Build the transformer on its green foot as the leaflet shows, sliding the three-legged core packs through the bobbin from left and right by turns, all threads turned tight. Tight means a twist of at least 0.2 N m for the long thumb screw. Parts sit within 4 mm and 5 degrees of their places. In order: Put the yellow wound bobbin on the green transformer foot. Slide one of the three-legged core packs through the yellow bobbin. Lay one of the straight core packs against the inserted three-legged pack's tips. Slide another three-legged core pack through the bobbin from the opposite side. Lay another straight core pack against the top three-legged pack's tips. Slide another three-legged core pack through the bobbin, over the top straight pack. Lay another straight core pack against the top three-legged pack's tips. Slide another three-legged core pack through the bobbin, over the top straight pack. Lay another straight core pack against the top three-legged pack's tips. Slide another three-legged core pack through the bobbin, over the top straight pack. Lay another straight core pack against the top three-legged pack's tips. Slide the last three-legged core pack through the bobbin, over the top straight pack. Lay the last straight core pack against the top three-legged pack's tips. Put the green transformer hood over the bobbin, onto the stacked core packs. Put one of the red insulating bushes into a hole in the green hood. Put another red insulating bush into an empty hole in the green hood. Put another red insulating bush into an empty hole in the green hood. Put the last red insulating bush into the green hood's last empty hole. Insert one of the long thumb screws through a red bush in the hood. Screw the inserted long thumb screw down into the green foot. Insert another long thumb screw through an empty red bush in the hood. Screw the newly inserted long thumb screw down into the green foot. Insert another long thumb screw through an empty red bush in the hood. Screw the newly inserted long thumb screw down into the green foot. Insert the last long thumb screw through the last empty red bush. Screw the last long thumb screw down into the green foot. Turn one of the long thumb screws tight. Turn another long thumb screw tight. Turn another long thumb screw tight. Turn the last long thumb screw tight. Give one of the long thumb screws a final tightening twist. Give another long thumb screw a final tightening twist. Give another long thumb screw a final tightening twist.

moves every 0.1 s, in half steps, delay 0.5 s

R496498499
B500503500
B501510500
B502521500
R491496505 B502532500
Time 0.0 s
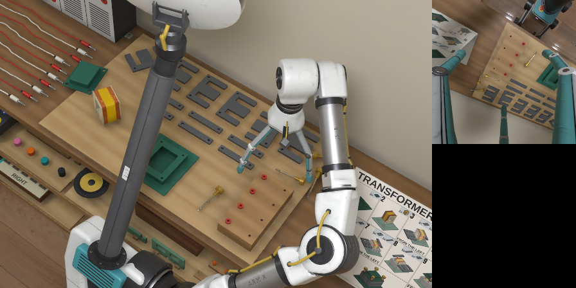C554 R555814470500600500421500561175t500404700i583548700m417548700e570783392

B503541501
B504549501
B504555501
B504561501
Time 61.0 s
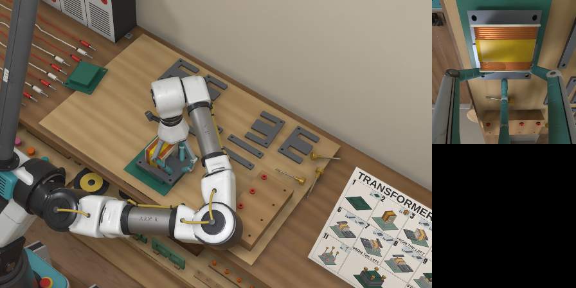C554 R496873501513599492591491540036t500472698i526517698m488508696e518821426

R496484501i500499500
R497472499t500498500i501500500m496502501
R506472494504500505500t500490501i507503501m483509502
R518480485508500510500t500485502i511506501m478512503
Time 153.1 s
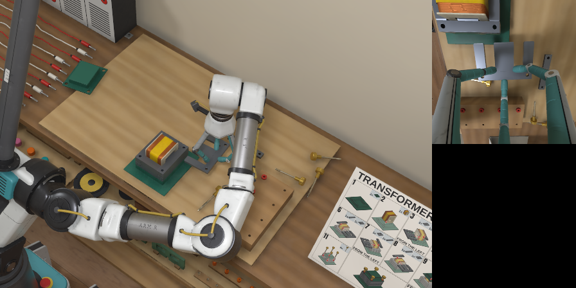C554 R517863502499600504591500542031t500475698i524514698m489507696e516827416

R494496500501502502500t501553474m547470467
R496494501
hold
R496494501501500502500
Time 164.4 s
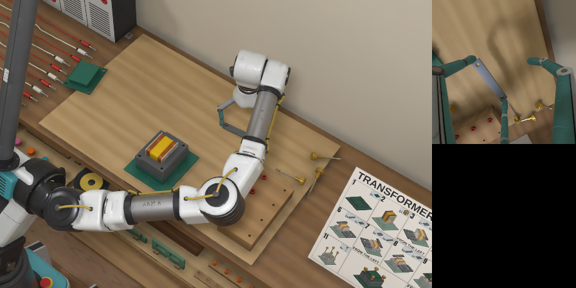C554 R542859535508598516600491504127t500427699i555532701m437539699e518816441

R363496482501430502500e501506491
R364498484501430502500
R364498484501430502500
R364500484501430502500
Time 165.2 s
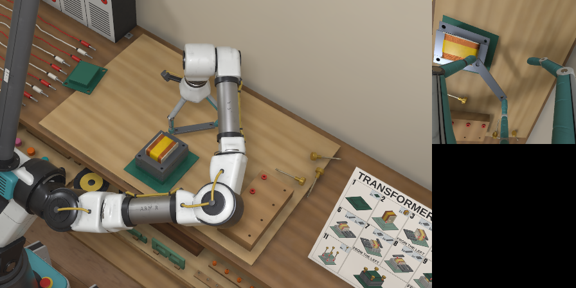C554 R497851530495598519567489574127t500427699i555532701m437538699e518815437

R442554485500466500500
R477540487500482500500
R495522491
hold
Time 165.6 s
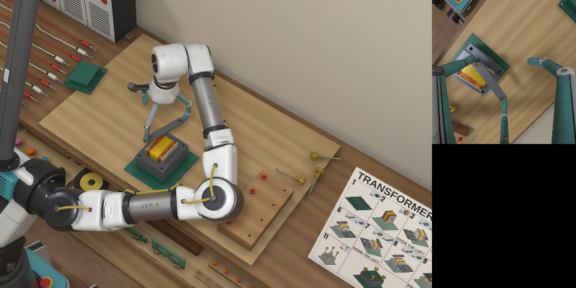C554 R474853527487598515531489594127t500427699i555532701m437538699e518814442

hold
hold
R497496499
R499496498
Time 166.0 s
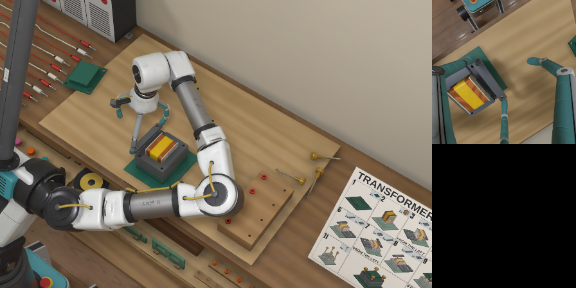C554 R465862524485598512512489599127t500427699i555532701m437538699e519817442

R504498494498500501500
R512500492497500499500
R513502489
R510504492497502499500t500506501m505492501
R504502494t500502500m502497500
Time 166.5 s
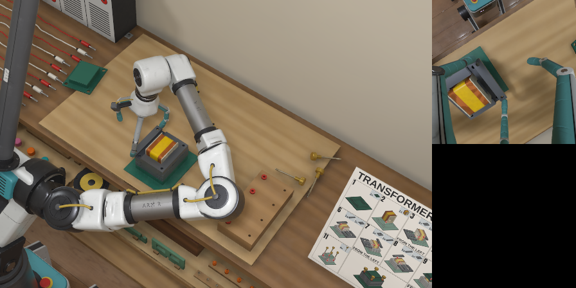C554 R465863524484598512512490599127t500427699i555532701m437538699e519818442

Rt500499500m499500500
Rt500499500i501501500m499501500
Rt500498500i502501500m498501500
Rt500498500i503502500m498501500
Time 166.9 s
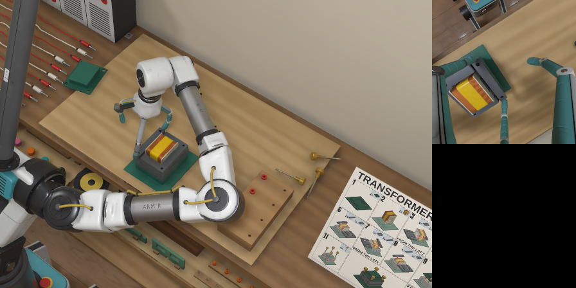C554 R468863523484598511512491599128t500427699i555532701m437538699e519819440

Rt500495500i507504500m495502500
Rt500495500i512507499
Rt500497500m497500500
Ri506504499
hold
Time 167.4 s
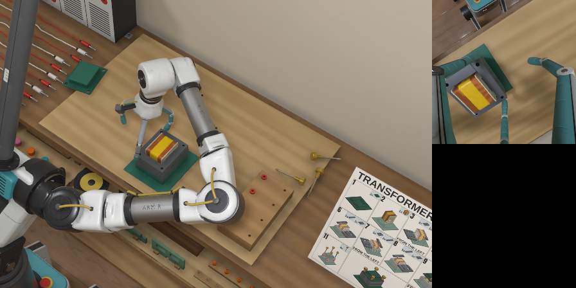C554 R468864522485598511513491599133t500424699i557533701m435540699e519819440

Ri501501500
Ri501500500
hold
hold
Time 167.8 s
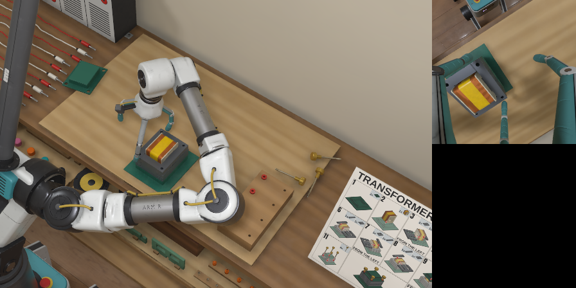C554 R468864522485598511513491599148t500419699i569540700m430541699e519819440

R494484502t500506500i496498500m505497500
R490470508t500511500i491495500m510494500
R477460525499510498500t500512500i490494500m511493500e491468530
R463462546499522496500t500512500i490494500m511493500e488456552
R444478573496538495500t500512500i490494500m511493500e481444582
R431496597496550493500t500512500i490494500m511494500e473440608
R422508608496556493500t500511500i490494500m505497500e461440625
R417510612496558493500t500505500i496498500m505497500e452442628
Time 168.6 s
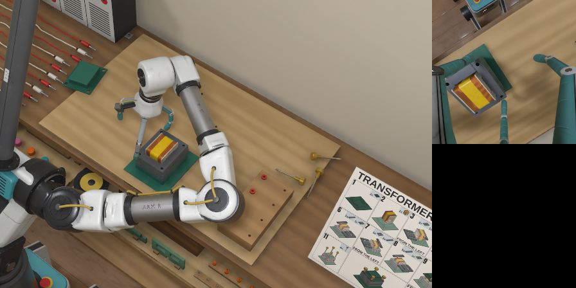C554 R467861523485598511513491599131t500428699i563536700m438536699e519817443

R417512612494560496500t500503500i496498500m504498500e440446630
R420512613494560496500t500504500i495497500m507496500e433454628
R422512613494560496500t500501500i498499500m501499500e422458625
R422512613495558497500e416468621
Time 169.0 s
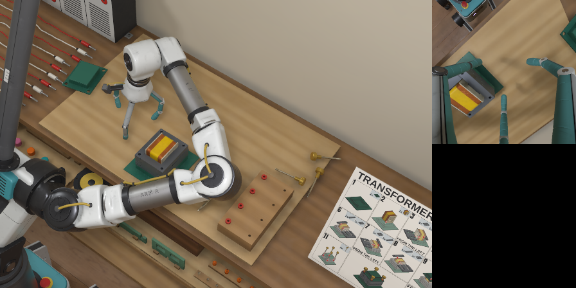C554 R459858536490599511535493593100t500444699i550529700m451528699e514805461

R422514615495558497500e410476616
R422514613495558497500e407488613
R422512613495558497500e398496612
R422514613494558500500e394506607
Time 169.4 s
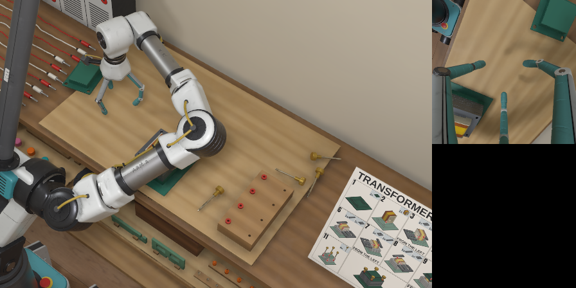C554 R445860556497600509566495575087t500450699i544525700m457525699e501796484

R428516606494556500500
R437520595496550501500
R454524564498534501500
R473526534500518500500
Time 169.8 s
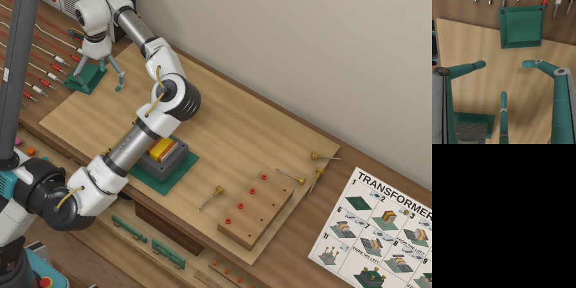C554 R433863576502600504588497548089t500449699i544526700m456525699e484792505

R489518512
R497508503
hold
hold
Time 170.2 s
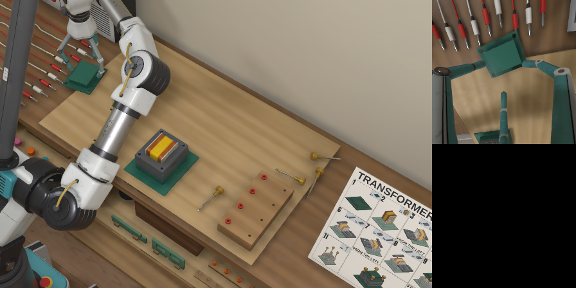C554 R421866593502600499598498518090t500449699i544526700m456525699e467795520

hold
hold
hold
hold
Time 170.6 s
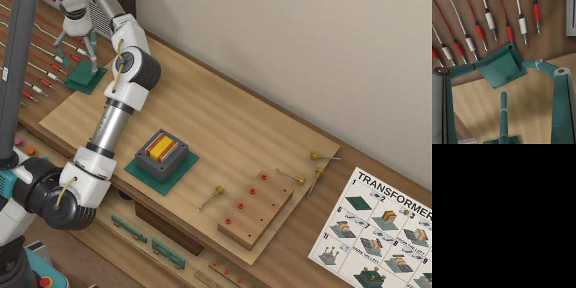C554 R419870596502600499599498513090t500449699i544526700m456525699e466796522

hold
R500508500
R500520500497502499500
R500538500
R498550501
R498548501
R498538501
R498520501
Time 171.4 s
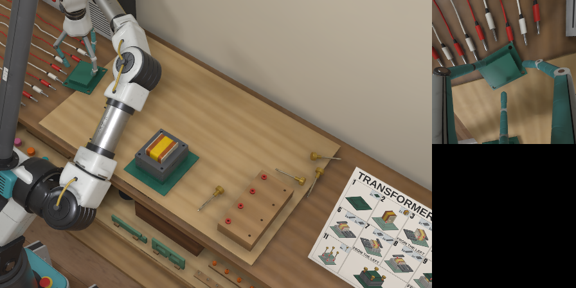C554 R419870596502600499599498513090t500449699i544526700m456525699e466797522

R497508499
hold
Rt500503500i498499500m503499500
Rt500508500i493496500m508496500
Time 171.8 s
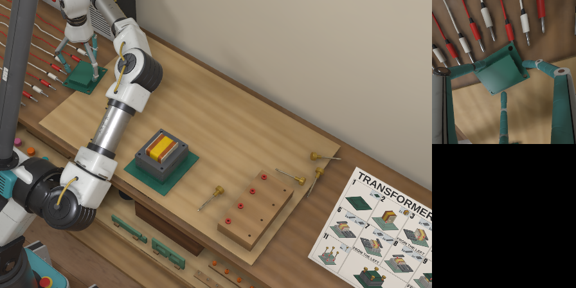C554 R419879596502600498599498512090t500449699i544526700m456525699e467800524

Rt500512500i490494500m511494500
Rt500512500i490494500m510494500
Rt500501500i499499500m501499500
Rt500508498i491495498m512491498
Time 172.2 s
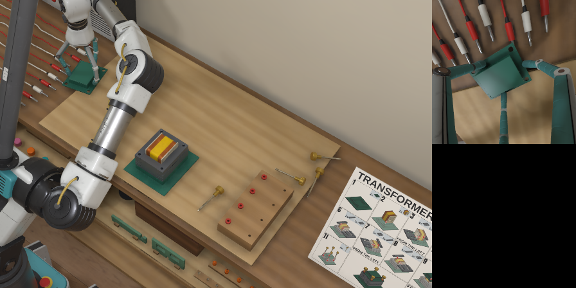C554 R419880596502600498599498512089t500449699i544526700m456525699e468801524

Rt500518496i480489495m523483494
Rt500524494i473484492m530479491
Ri475485493
Rm529479492
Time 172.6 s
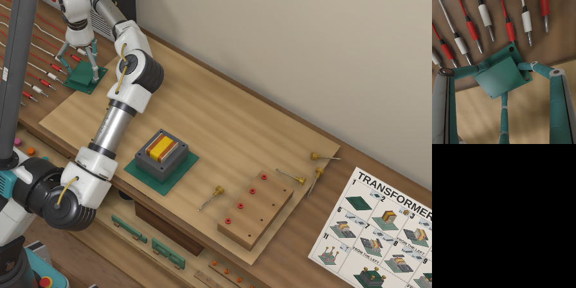C554 R419880596502600498599498512071t500458700i535520700m463523700e468801524

Rt500522496i478488494m528477492
Rm528476492
hold
hold
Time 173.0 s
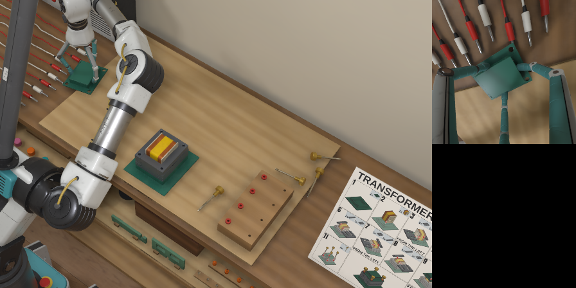C554 R419881596502600498599498512065t500460698i530517698m465523699e468801524

R497490499499500498500i478489494m528475491
R495474497501500497500e500510506
R495452497e501506502
R494434496m526476492e500504500
R497436497e493498498
R497440499e489492497
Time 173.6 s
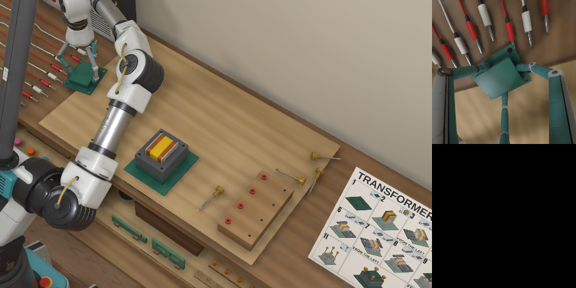C554 R419880596503600498599498512065t500459698i530518698m465523699e468801524

R498446501i481489495m527476492e484486497
R497454499e484486497
R498460501e482486497
R498460501e482488497
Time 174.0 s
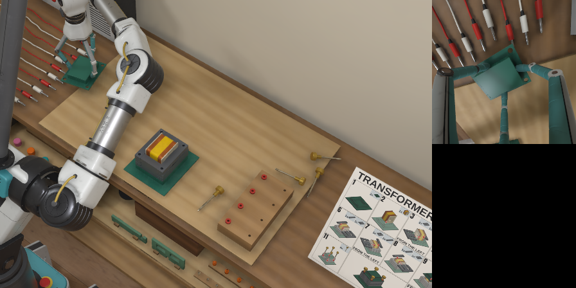C554 R419871596503600498599497512065t500459698i529518698m463522699e468800523

R498466501m527475491e482492497
R499484503498500501500e486506503
Re493514504
hold
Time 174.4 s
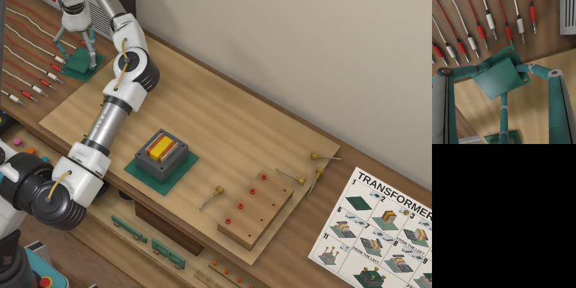C554 R419863596503600498599497512065t500459698i529518698m463522699e465797522

hold
hold
R497492497i483489495
R499494498
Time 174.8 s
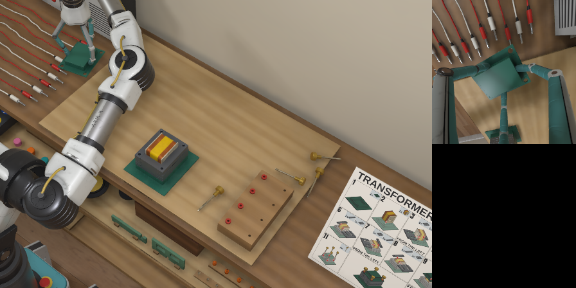C554 R419860596503600498599497512065t500459698i528518698m463521699e463796522

R504492492
R510486480500502500500
R530484456500504500500t499523496i484490496
R551486430501506502500
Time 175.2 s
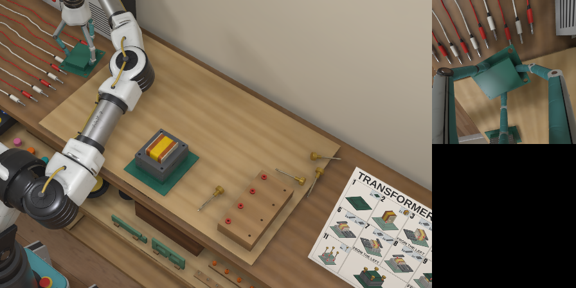C554 R419860596503600497599497512065t500459698i528518698m463521699e463797522

R571488409501506502500
R578490398501508502500
R580488393500508500500
R580488393500508500500t499523496i485490496m527475491e592498404
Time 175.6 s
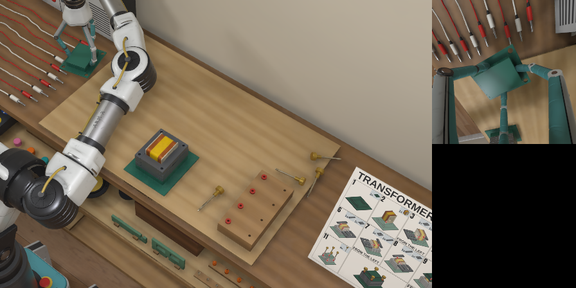C554 R421859594503600498599497511065t500459698i529518698m463521699e467796520

R581488395498508501500e585500400
R579488396498508501500e579504396
R579488396498508501500t499523496i486491497e572508394
R579488396498508501500e568514389
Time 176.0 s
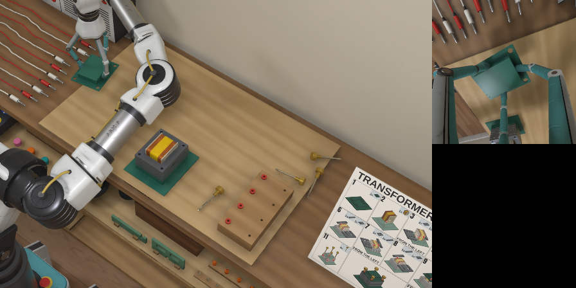C554 R435857577502600499600498507066t500459699i529518698m463521699e485795506

R579488396501508502500e562514382
R579488396501508502500e554514379
R581488395500510500500
R580488393498510501500t499523496i487491497m527474491
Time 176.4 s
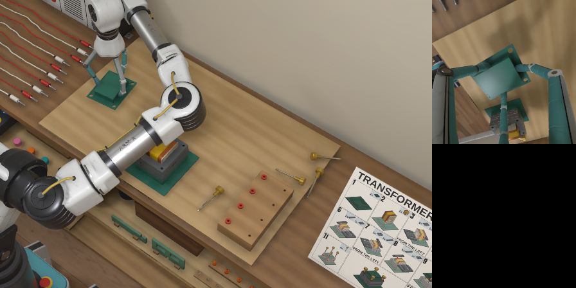C554 R449856559501600499600499502066t500459699i529517698m463521699e499795488

R579488396498508501500
R579488396500508500500
R576490399500508500500e515524375
R570492407500508500500
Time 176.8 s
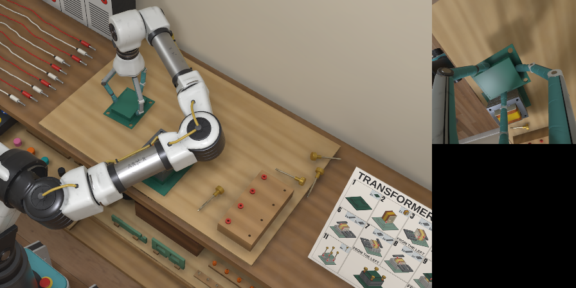C554 R464855541500600500600500497066t500459699i529518699m463521699e509797466

R549500431
R527510461t499523496i488492497
R509510484
hold
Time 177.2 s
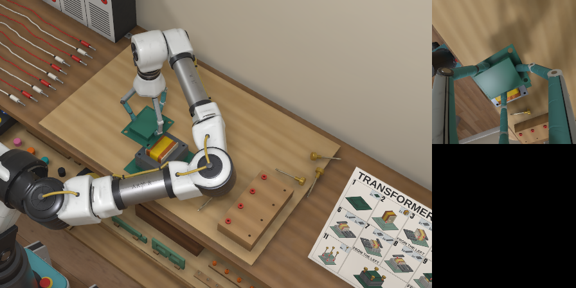C554 R478854523500600501600500492066t500458699i529517699m463521699e514802444

R497498499
hold
hold
hold
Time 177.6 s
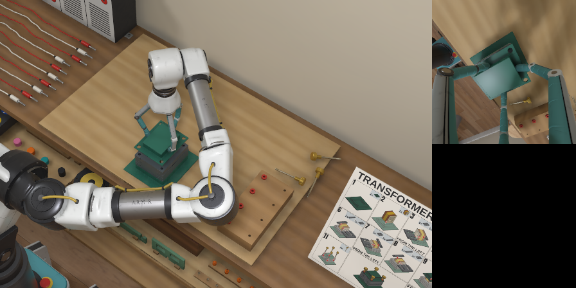C554 R485855514500600501599501490066t500458699i529517699m463521699e514805433

hold
R496498501498502501500
R495500504496500501500
R496504506
R495506504496500499500
R496508501
R496508501
